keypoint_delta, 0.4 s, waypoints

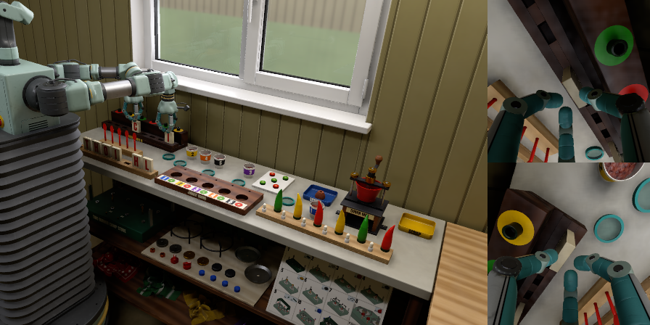R -316 698 1828, 0 100 1, -50 1 -86, 20, tips 0 -24 146, 10 10 144, -12 10 144. L -505 696 1948, 1 100 1, 52 -1 85, 20, tips 0 24 146, 11 -10 143, -10 -11 144. Base. Camera 809, 3 42 91, 100 -7 0

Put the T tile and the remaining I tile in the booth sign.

R390460380512500520490500481t500494500i515505502m487505503 L406461367510500518488500480t500506500i514496504m486496502 B500500500
